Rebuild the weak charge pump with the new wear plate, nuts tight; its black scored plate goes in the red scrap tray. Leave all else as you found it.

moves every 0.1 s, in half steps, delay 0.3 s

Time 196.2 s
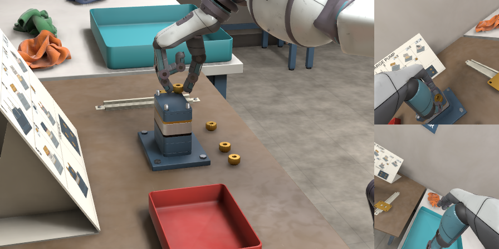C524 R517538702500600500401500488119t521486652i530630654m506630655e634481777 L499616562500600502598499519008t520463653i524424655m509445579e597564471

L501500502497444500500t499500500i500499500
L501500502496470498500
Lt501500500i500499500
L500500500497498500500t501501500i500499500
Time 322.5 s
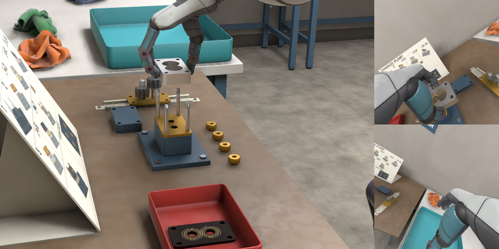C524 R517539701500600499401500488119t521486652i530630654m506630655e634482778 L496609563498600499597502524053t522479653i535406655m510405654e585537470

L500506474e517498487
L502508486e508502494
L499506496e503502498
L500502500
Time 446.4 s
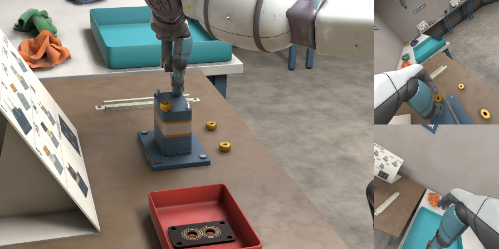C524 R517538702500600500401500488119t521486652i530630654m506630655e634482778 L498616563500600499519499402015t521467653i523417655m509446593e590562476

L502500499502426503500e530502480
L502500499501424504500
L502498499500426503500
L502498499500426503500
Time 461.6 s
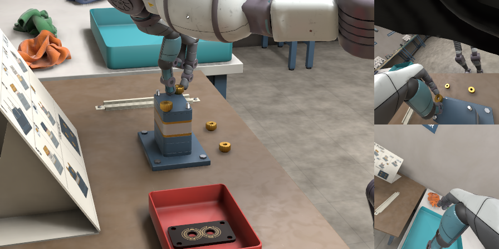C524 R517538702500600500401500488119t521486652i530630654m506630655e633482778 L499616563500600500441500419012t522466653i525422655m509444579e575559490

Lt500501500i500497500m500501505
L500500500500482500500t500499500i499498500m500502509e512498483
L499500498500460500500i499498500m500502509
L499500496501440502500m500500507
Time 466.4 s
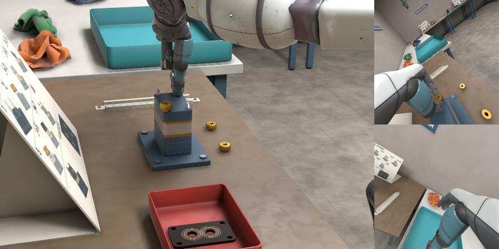C524 R517538702500600500401500488119t521486652i530630654m506630655e634481778 L498616563499600500507500400008t523463653i524424655m509444578e591558473

L506498501498530497500t503501500i500499500
Li500499500
Lt502500500i500499500
Lt502502500i500496500
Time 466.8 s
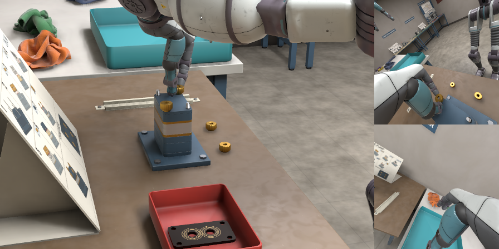C524 R517539702500600500401500488119t521486652i530630654m506630655e634481778 L498616563499600501461500408011t522465653i523423655m509444578e579557484

L500500500t501504500i499493499m500502504
Lt499505501i499495500m500501507
L500500500500494500500t498502500m500500507
L499500498500476500500t498499500m499500508e517498479
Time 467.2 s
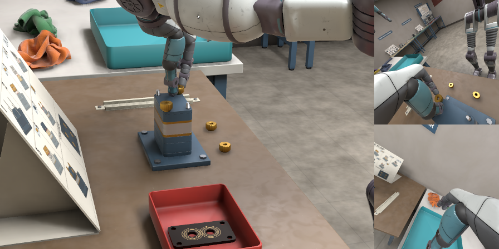C524 R517538702500600500401500488119t521486652i530630654m506630655e634482778 L499616563500600500460500408014t524467653i523420655m509444578e579557484

L499500498500452500500t499497500i500501500m499501507
L499500496500428500500
L499500496501414502500m500500503e565498440
L502500496502412503500
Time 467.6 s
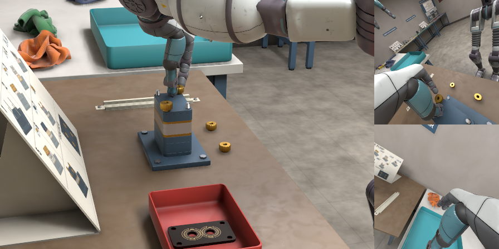C524 R517539702500600500401500488119t521486652i530630654m506630655e634482778 L498616563500600499476499403017t522468653i523416655m508446590e582557481

L500498497502414503500
L502500499502418503500e552504462
L500500500502420503500e551536481
L502500499502418503500t499497500i500504500e550576502
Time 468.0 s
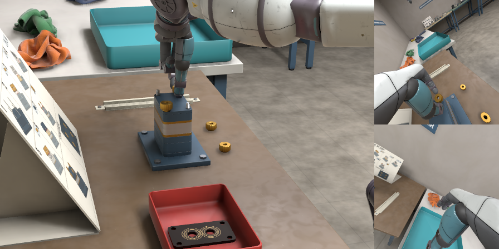C524 R517538702500600500401500488119t521486652i530630654m506630655e634482778 L498616562501600499536498407015t522467653i523416655m508446592e593556470

L502500499501414502500t500495500i501506500e548608526
L502500496500414503500t500495500i501506500e534598534
L500498497498426504500t500501500i501506500
L500500500498446504500t500498499i500502499
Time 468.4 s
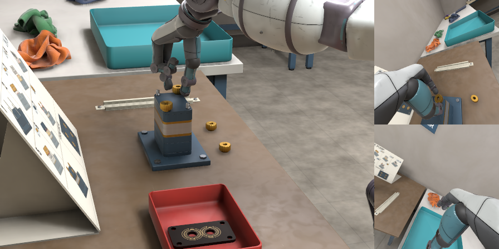C524 R517539702500600499401500488119t521486652i530630654m506630655e633482778 L498616562502600500581499442012t521465654i523420655m508446592e603569470

L500500500497470502500t501491498i501507498m500500499
L500500500497498500500t502484496i502512496m500501496
L498500501497530500500t503482495i502515495
L498500501500556500500i502515495m500500496
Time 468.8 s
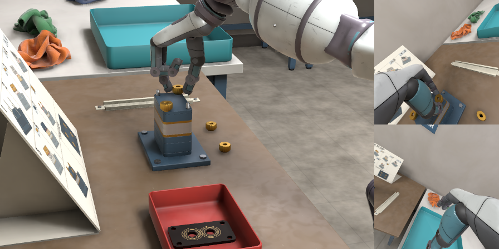C524 R517538702500600500401500488119t521486652i530630654m506630655e634482778 L498616562500600501597500477010t521465653i524423655m508446592e605577474

L500500503500572500500t502483495m500500496
L498498504502576499500m500500496
L499498506502568499500m500500496
L499498506503554500500
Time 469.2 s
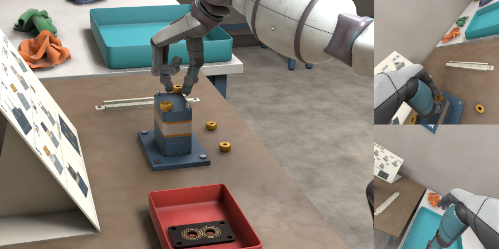C524 R517538701500600500401500488119t521486652i530630654m506630655e633482778 L498616562500600499585499448007t524462653i524424655m509446587e604573471

L501498504502530499500t498484496m500500496
L501500504502512499500
hold
L502500503502502499500i503515495m500499498
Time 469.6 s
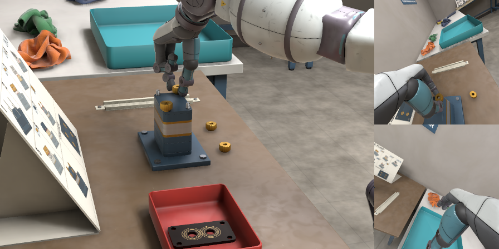C524 R517539701500600500401500488119t521486652i530630654m506630655e633482778 L498616562499600499560500420007t524462653i524424654m509446583e601570471

hold
hold
L504500505499528498500
L502500506500550500500
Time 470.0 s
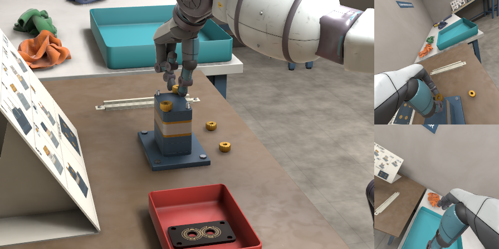C524 R517538701500600500401500488119t521486652i530630654m506630655e634482778 L498616562500600500558500419007t524462653i524424654m509446580e601570472

L501500504500542500500
L500500503499520498500
Lt496483495i502516495m500499499
hold
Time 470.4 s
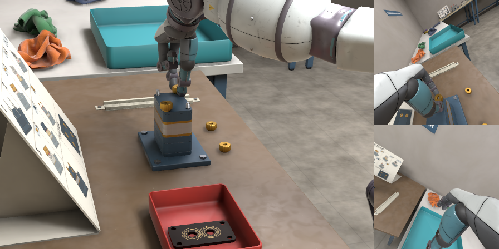C524 R517538702500600500401500488119t521486652i530630654m506630655e634482778 L498616563499600500538500408008t524463654i524424654m509445579e598569474

hold
Lt500492498i501508498
Lt503500500i500499500m500501501
Lt503501500
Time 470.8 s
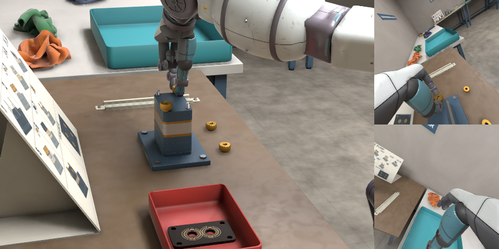C524 R517538702500600500401500488119t521486652i530630654m506630655e634482778 L498616563500600500536500407008t521463653i524424654m509444578e597569474

L503500500500500500500t502501500i500499500
Li500499500
Lt502500500i500499500
L500500500t501503500i499496500
Lt501504500
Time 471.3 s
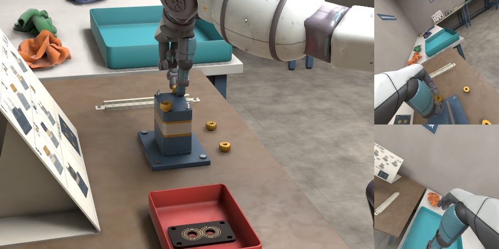C524 R517539702500600500401500488119t521486652i530630654m506630655e634482778 L498616563500600500535500406011t523466654i524422655m509445579e597569474

Li500498500
Lt499500500i500499500m500501506
Lt498499500i500499500m500500507
Lm500501505
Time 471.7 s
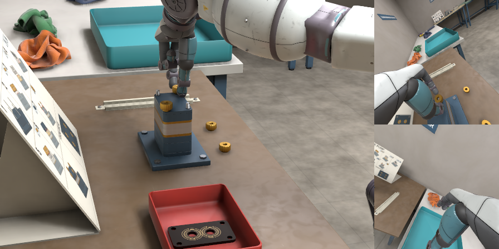C524 R517538702500600500401500488119t521486652i530630654m506630655e634482778 L498616563500600500536500407016t524469654i523419655m509445579e597569474

Li500499500m500500507
Lt499499499m500500506
Lm500499506
L500494500t499501500i499498500
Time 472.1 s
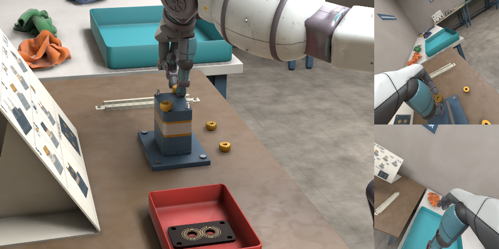C524 R517538702500600500401500488119t521486652i530630654m506630655e634482778 L498616563500600500536500407016t522468654i523417655m509447587e597569474

L500480500
L505466496500492500500
L515458493500478500500
L537468482500466500500e545480457
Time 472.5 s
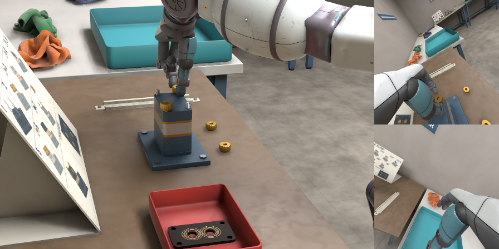C524 R517539702500600500401500488119t521486652i530630654m506630655e634482778 L498615563500600500536500407017t521468653i523416655m509446593e597569474

L568492467500460500500e577482440
L588516457500460500500
L594534455501460502500
L575552462501460502500
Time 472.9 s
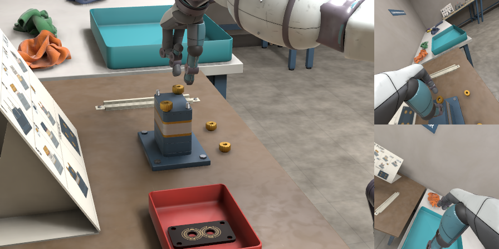C524 R517539702500600499401500488119t521486652i530630654m506630655e634482778 L503608560500600499551499414018t521469653i522415655m509446593e600566470

L552578475502462499500
L529590488502462499500
L514582492500460500500
L508562494498462501500
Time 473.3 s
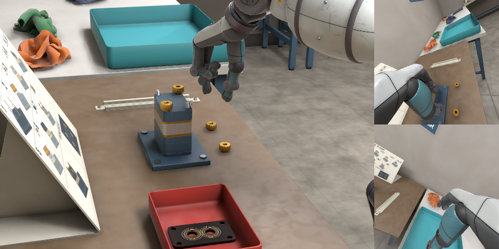C524 R518538701500600499401500487119t521486652i530630654m506630655e634482778 L520617552500600500574500433018t521469653i522415655m509446593e621564457

L508542497498464501500
L504524499498472501500
L502512499498484501500
L497506500498494501500
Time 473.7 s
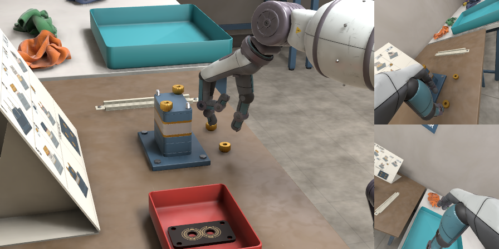C524 R517539702500600500401500488119t521486652i530630654m506630655e634482778 L523632550500600500589500455018t521469653i522415655m509446593e629571458

L500504500
L500502500499498498500
hold
L500500500500500500500
